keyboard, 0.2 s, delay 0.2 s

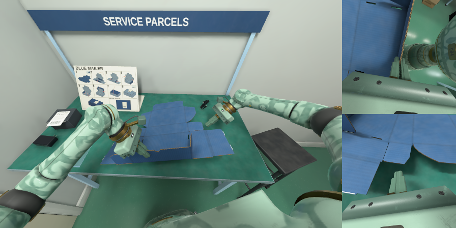R 207 499 399, -67 71 -20, -28 1 96, 0. L -95 428 197, 52 84 -14, -3 -15 -99, 2. Base. Head -15 46. Camera 586, 0 72 69, 100 0 0

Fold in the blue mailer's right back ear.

R> a19 r10 w1 L> x2
